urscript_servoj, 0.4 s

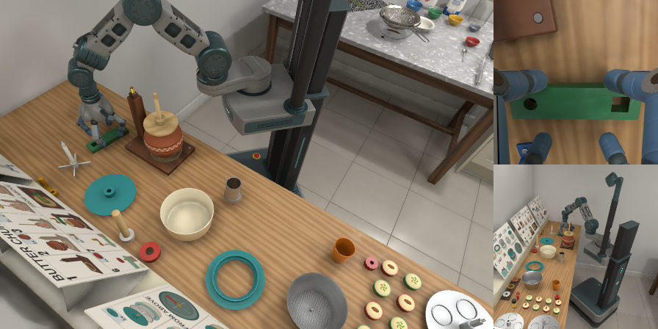R joints -13 12 38 102 0 40 14, 623 45 43, 0 0 -100, 97 -22 0, 84, tips 0 -52 157, 51 0 158, 0 51 157, -51 0 157. Torso joints 584. Base. Camera 403 948 921, -22 -58 -79, -96 27 7
servoj([-0.2234, 0.2011, 0.6618, 1.7763, 0.0033, 0.7063, 0.2451])
rq_move(122)
set_thumb([0.000, -0.052, 0.157])
set_index([0.051, 0.000, 0.158])
set_middle([0.000, 0.051, 0.157])
set_ring([-0.051, 0.000, 0.157])
set_torso([0.584])
set_base([0.000, 0.000, 0.0000])

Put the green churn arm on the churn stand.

servoj([-0.2221, 0.1981, 0.7272, 1.7718, 0.0042, 0.6461, 0.2454])
rq_move(139)
set_thumb([0.000, -0.045, 0.157])
set_index([0.046, 0.000, 0.158])
set_middle([0.000, 0.045, 0.157])
set_ring([-0.045, 0.000, 0.157])
set_base([0.000, 0.000, -0.0003])
